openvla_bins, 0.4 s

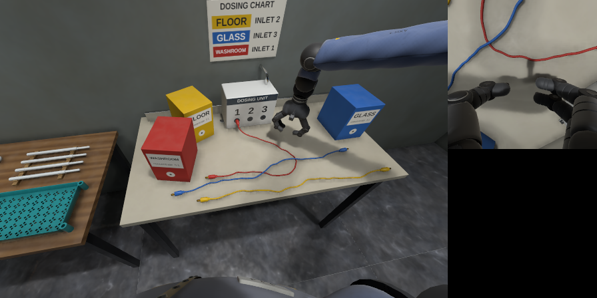R 315 -86 880, 1 65 76, -84 -41 36, 42, tips 0 -33 159, 15 32 160, -15 32 160. Base. Head 0 48. Camera 686, 0 -66 -75

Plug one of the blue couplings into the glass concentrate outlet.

202 145 122 129 159 161 72 128 128 128 128 128 128 128 128 128 128 128 128 128 128
